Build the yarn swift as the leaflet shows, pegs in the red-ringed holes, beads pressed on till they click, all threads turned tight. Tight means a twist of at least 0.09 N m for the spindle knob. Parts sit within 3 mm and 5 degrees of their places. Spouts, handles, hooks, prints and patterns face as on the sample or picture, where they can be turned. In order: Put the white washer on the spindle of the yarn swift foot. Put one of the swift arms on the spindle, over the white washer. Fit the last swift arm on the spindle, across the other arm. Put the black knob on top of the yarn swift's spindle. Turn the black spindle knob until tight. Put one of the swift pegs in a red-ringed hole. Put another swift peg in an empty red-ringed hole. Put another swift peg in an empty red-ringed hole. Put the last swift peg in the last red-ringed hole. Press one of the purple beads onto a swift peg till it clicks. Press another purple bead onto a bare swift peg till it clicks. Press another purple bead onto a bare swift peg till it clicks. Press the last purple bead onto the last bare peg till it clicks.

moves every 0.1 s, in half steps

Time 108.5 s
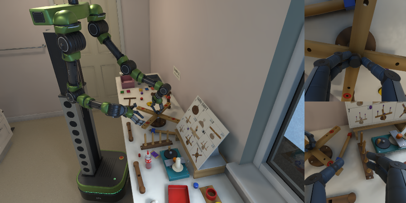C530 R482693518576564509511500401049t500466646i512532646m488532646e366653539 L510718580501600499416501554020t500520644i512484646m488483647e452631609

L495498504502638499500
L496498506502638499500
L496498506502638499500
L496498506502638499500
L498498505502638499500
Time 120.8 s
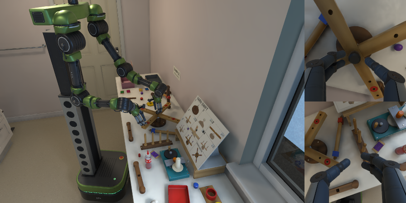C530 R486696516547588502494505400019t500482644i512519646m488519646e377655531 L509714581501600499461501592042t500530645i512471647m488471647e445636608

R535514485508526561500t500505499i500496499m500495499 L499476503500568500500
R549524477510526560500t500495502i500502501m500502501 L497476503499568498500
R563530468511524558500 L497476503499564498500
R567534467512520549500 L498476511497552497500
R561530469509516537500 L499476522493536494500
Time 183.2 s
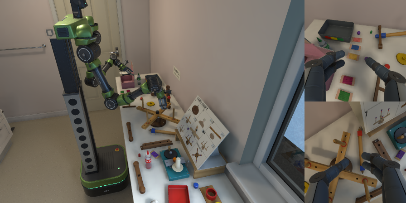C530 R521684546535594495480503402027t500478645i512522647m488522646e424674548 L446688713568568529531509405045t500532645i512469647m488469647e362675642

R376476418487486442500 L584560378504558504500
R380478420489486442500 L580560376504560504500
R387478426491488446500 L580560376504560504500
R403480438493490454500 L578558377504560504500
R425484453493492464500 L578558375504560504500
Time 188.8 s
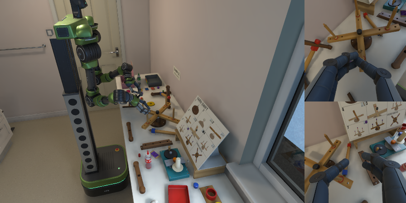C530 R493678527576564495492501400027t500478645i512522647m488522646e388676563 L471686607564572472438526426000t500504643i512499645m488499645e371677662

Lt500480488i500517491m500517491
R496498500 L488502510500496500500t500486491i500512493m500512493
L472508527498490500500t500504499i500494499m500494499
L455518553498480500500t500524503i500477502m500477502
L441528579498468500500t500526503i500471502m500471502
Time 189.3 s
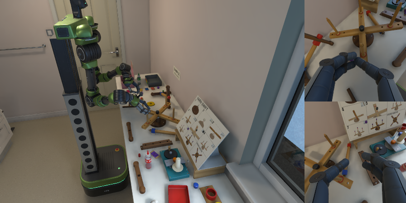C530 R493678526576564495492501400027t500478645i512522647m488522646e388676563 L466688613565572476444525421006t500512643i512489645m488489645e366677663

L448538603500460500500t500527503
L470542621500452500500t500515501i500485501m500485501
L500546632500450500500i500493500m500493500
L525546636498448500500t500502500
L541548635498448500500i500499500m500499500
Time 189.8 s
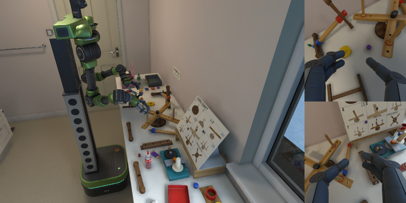C530 R492678527577564495492501400027t500478645i512522647m488522646e388676563 L464697639569572498473524407046t500533645i512469647m488469647e347674664

L545548637498448500500t500499500
L547546637500448500500
L547546637500448500500
L547546637500448500500
L549546637500450500500
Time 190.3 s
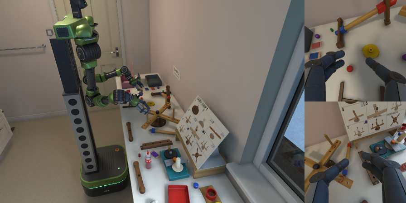C530 R492678527577564495492501400027t500478645i512522647m488522646e388676563 L474707668565572523509523403046t500532645i512469647m488469647e351675658

L549546637500450500500
L549546637500448500500
L549546637500448500500
L549546637500448500500
L551546637500450500500
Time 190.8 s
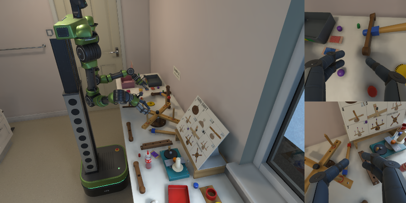C530 R492678527576564495492501400027t500478645i512522647m488522646e388676563 L484717697553573544543522412046t500532645i512469647m488469647e364677658

L555544637498450500500
L566540631498452500500
L580538623500456500500
L596532610500460500500
L606528596500466500500
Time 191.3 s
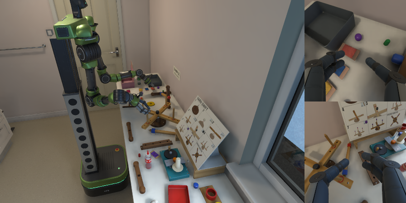C530 R492678527576564495492501400027t500478645i512522647m488522646e388676563 L499726723536574558568521430046t500532645i512469647m488469647e385676667

L604520580500472498500
L589516562500478498500
L565508543500484498500
L536502523
hold
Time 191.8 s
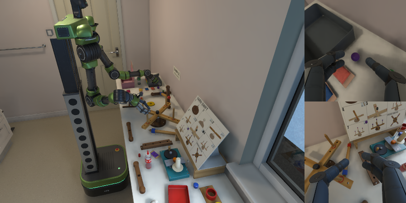C530 R493678527576564495492501400027t500478645i512522647m488522646e388676563 L513730734528574562577521440046t500532645i512469647m488469647e405670676

L502496500500500500500
hold
hold
L500516510
L500532518
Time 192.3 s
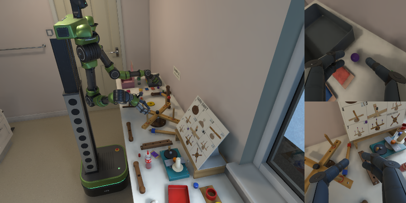C530 R492678527576564495492501400027t500478645i512522647m488522646e388676563 L513731735528574562577521440046t500532645i512469647m488469647e406670676

L500546524502500500500
L502548522
L502542518
L502532514
L500520508
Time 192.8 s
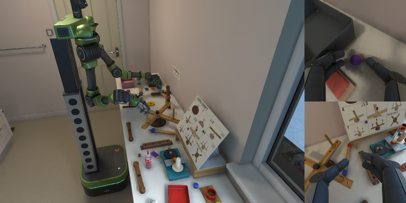C530 R492678527576564495492501400027t500478645i512522647m488522646e388676563 L514740739528573562577522440046t500532645i512469647m488469647e411667679

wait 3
Lt500501501
hold
Lt500496501i500505500m500505500
Lt500495500
Lt500495500i500505500m500505500
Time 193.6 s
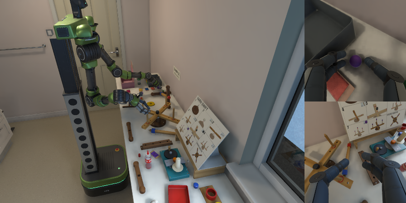C530 R492678527576564495492501400027t500478645i512522647m488522646e388676563 L515740739528573562577521440038t500528646i512473647m488473647e412667680

Lt500494500i500505500m500505500
Lt500495500i500505500m500505500
Lt500495500i500505500m500505500
Lt500494500i500505500m500505500
Lt500495500i500505500m500505500
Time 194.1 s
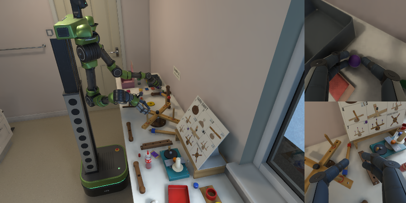C530 R492678527576564495492501400027t500478645i512522647m488522646e388676563 L514741739528573562577521440024t500521646i512479647m488479647e412667680

Lt500495500i500505500m500505500
Lt500499500i500505500m500501500
Li500505500
Li500506499
Lt500491497m500507498
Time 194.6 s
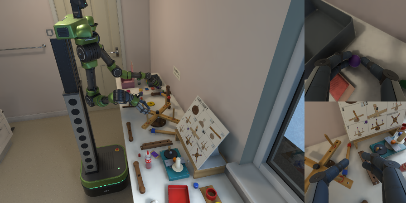C530 R492678527576564495492501400027t500478645i512522647m488522646e388676563 L514740739528573562577522440021t500520646i512485647m488480647e412667680

Lt500480492i500512495m500516495
Lt500475488i500516493m500520493
Lm500520492
L498492500i500516493m500522491
L498480500i500517492m500524490
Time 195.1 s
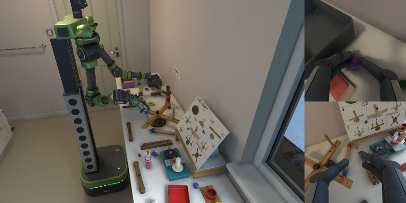C530 R492678527576564495492501400027t500478645i512522647m488522646e388676563 L514740739528573562577521440015t500515644i512486646m488480647e412667680

L496466496t500479490
L490452490500502500500t500478490i500518492m500525490
L473448472500506500500m500525489
L449450451500512500500t500477489m500526489
L429454423500520500500t500475488i500519491m500527488
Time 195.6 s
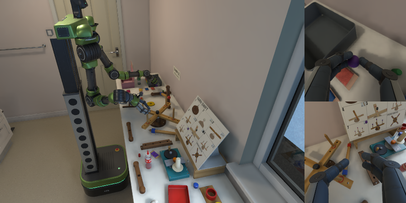C530 R492678527576564495492501400027t500478645i512522647m488522646e388676563 L510731734531573561574521437015t500515644i512486646m488480647e404671676

L418454398502526500500t500473485i500522489m500529486
L428452375502532500500t500472485m500530486
L451448361502538500500
L475446352502540500500
L493444348502542500500
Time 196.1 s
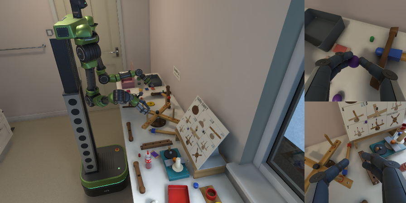C530 R492678526576564495492501400027t500478645i512522647m488522646e388676563 L499721707545572553557522421014t500515644i512487646m488480647e383677665

L501444346500544500500
L503444346500544500500
L505442346500544500500
L505442346500544500500
L507442346502544500500
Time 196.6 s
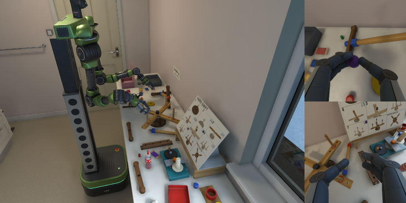C530 R492678527576564495492501400027t500478645i512522647m488522646e388676563 L500709675558572537530523408014t500515644i512487646m488480647e377677662

L511442346502544500500
L521442348500544500500
L535442351500544500500
L547444355500544500500
L557444359500542500500
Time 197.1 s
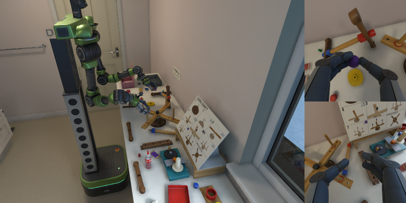C530 R492678527576564495492501400027t500478645i512522647m488522646e388676563 L507697644567572519500525403014t500515644i512487646m488480647e385677660

L561446363500542500500
L564446367500540500500t500473486i500521490m500531485
L558452379500536500500
L548458399500530500500
L533470429500522500500
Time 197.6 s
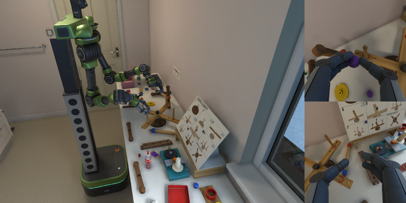C530 R493678526576564495492501400027t500478645i512522647m488522646e388676563 L519688618569572502476526406014t500515644i512487646m488480647e404672654

hold
L504492486
L498496498
hold
hold
hold
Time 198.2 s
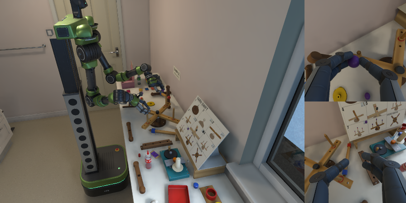C530 R492678526576564495492501400027t500478645i512522647m488522646e388676563 L521686614569572499472525407014t500515644i512487646m488480647e408670652

hold
L510504496
L524508490
L536512485
L538514483
L532512485
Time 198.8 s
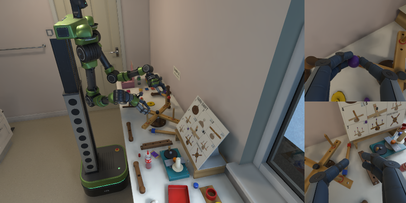C530 R492678526576564495492501400027t500478645i512522647m488522646e388676563 L526688612569572499472525407014t500515644i512487646m488480647e412668651

L522508490
L512508496
L502510500
L498514502t500474487m500531484
L496516502
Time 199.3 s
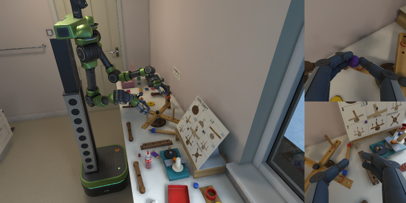C530 R492678526576564495492501400027t500478645i512522647m488522646e388676563 L529691611569572499472525407014t500515644i512487646m488480647e414667650

hold
hold
hold
hold
L500500502498500500500
L502504506496502502500
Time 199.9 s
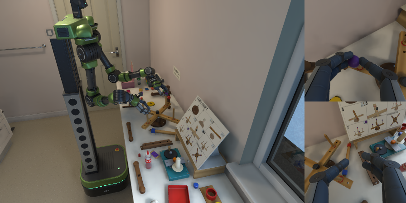C530 R492678526576564495492501400027t500478645i512522647m488522646e388676563 L529692611569572499472525407014t500515644i512487646m488480647e414667650

L504506508492502502500
L504508510492500504500
L502508508494500502500
L500508504
L498510502
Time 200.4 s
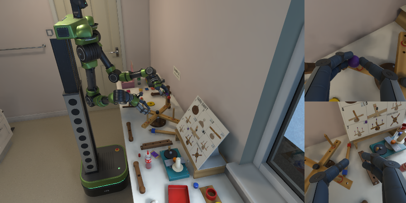C530 R492678526576564495492501400027t500478645i512522647m488522646e388676563 L530694612568573495471521406014t500515644i512487646m488481647e415667651

L498512502
L498514502
L500516502
L500520502
L500524502
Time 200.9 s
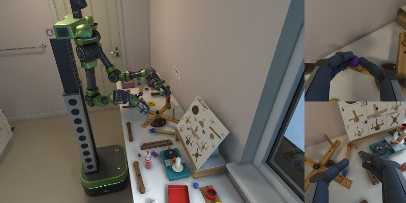C530 R492678526577564495492501400027t500478645i512522647m488522646e388676563 L530695612569572495471521406014t500515644i512487645m488480646e415667651

L500528502
L500530502
L498534502t500471484i500522490m500527489
L500500500500500500500
hold
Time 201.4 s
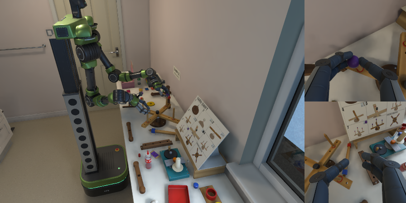C530 R492678526577564495492501400027t500478645i512522647m488522646e388676563 L531696612570572495472521406014t500514643i512486646m488479647e415667651

hold
hold
hold
hold
L486494496504500500500t500475487i500520491m500526490
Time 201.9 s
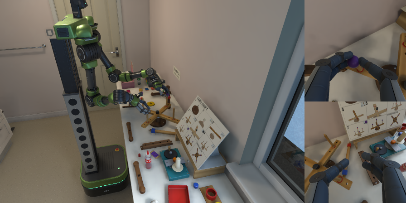C530 R492678526576564495492501400027t500478645i512522647m488522646e388676563 L531695612570572495472521406014t500514643i512487646m488479647e415667651

L480488490508500500500t500488495i500509496m500512496
L480486490508500500500t500501500i500499500m500500501
Lt500502500i500498500m500498500
Lt500503500i500498500m500497500
Lt500503500i500497500m500497499
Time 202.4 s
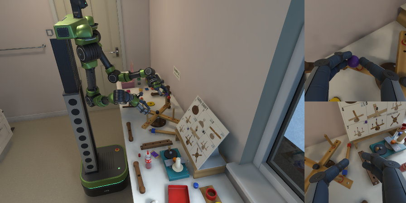C530 R492678526576564495492501400027t500478645i512522647m488522646e388676563 L529694611570572498472525407019t500517644i512484646m488477647e413667650

Lt500509500i500488500m500492499
Lt500509501i500486500
Lt500508501i500489500m500497499
Li500496500m500501500
L494494502t500506501i500497500m500499500
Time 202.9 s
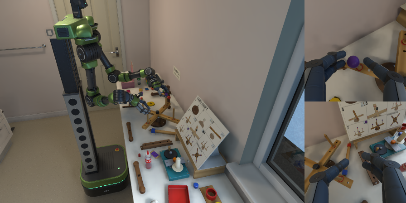C530 R492678526576564495492501400027t500478645i512522647m488522646e388676563 L529694611569572498472525407039t500527645i512471646m488471646e413667650

L490484504500498500500
L484472506
L476458508502500500500
L466462517504508502500
L456478525508518504500
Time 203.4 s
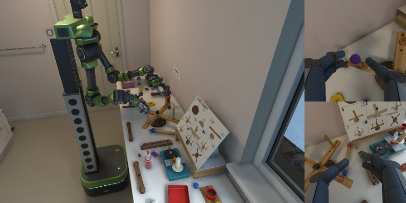C530 R492678526576564495492501400027t500478645i512522647m488522646e388676563 L526688612569572498471526408045t500532645i512470646m488469646e412668651

L445510535510532506500
L431546541512544508500
L417576544510552508500
L405596538506556508500
L399606530498556508500
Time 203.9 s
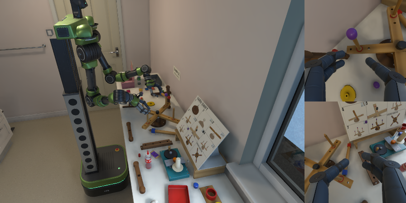C530 R492678526576564495492501400027t500478645i512522647m488522646e388676563 L511698619563576484444530423045t500532645i512470646m488469646e403672656

L394610522494554506500
L396610516488550504500
L402610510486544502500
L414600506486536502500
L430584503488528502500
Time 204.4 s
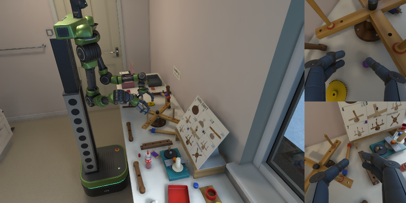C530 R492678526576564495492501400027t500478645i512522647m488522646e388676563 L491721622551575458420523445045t500532645i512470646m488469646e390676660

L450560501490520500500
L472532503
L486514500498504500500
hold
L498500500
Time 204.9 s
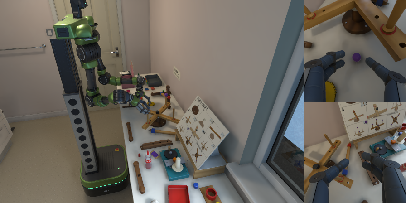C530 R492678526576564495492501400027t500478645i512522647m488522646e388676563 L484728622547573451415521451045t500532645i512470646m488469646e387676661

hold
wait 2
L504516496
L510534490
L514550486
L516554484
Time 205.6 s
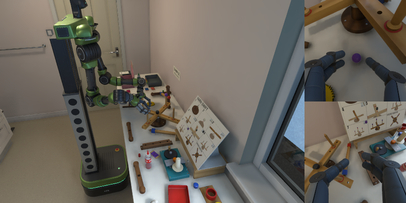C530 R492678526576564495492501400027t500478645i512522647m488522646e388676563 L486733621547573451415521451045t500532645i512470646m488469646e389676660

L514546486
L510536490
L504520494
hold
hold
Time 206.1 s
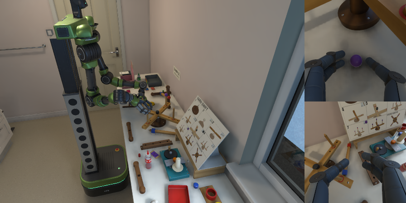C530 R492678526576564495492501400027t500478645i512522647m488522646e388676563 L488740618547573451415521451045t500531645i512470646m488469646e393675660

L498500500
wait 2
Lt500495500i500504500m500505500
hold
Lt500495500i500504500
Lt500495500i500504500m500505500
Lt500495500i500504500m500504500
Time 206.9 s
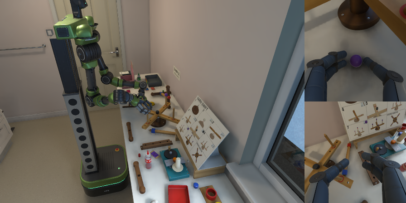C530 R492678526576564495492501400027t500478645i512522647m488522646e388676563 L488740618547573451415521451035t500526645i512474646m488474646e393675660

Lt500495500i500504500m500504500
Lt500495500i500504500m500504500
Lt500495500i500504500m500504500
Lt500495500i500504500m500504500
Lt500495500i500504500m500504500
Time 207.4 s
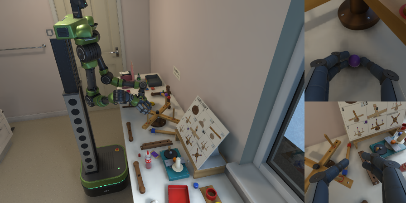C530 R492678526576564495492501400027t500478645i512522647m488522646e388676563 L488740618547573451415521451022t500519646i512480646m488479647e393675660

Lt500501500i500504501m500499500
Li500504501
Li500504501
Li500506500
Li500503500
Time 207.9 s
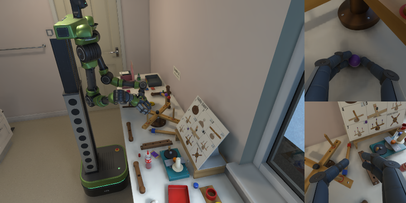C530 R492678526576564495492501400027t500478645i512522647m488522646e388676563 L488740618547573451415521451021t500520646i512485647m488478647e393675660

Lt500490497i500507497m500507498
Lt500483493i500511495m500512496
Lt500484494
Lt500484493i500514494m500513496
Lt500482492i500516493m500516495
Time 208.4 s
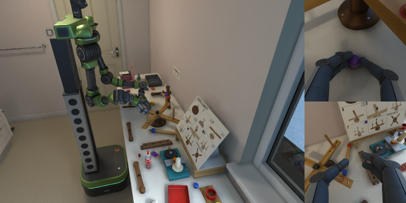C530 R492678526576564495492501400027t500478645i512522647m488522646e388676563 L488740618547573451415521451016t500517644i512486647m488481646e393675660

Lt500480491i500517492m500517494
Li500518492
hold
hold
L498490500
L498478500
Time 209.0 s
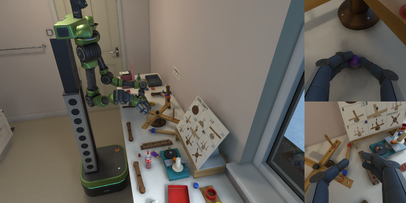C530 R492678526576564495492501400027t500478645i512522647m488522646e388676563 L488740618547573451415521451015t500516644i512487646m488481646e393675660

L498462500
L498450498
L496434496
L492420494500496498500
L486398492500494498500
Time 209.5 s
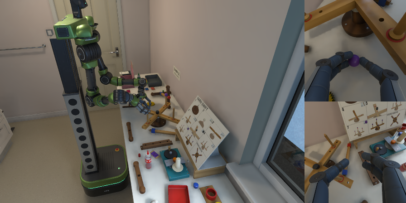C530 R492678526576564495492501400027t500478645i512522647m488522646e388676563 L488729618547573451416521451015t500516644i512487646m488481646e391676660

L482378490500492498500
L480362490500490498500t500479490i500518492m500519492
L478356488500490498500t500476488i500520490m500521491
L476356486500488498500t500473486i500523489m500523490
L470362481500484498500t500472485i500524488m500524489
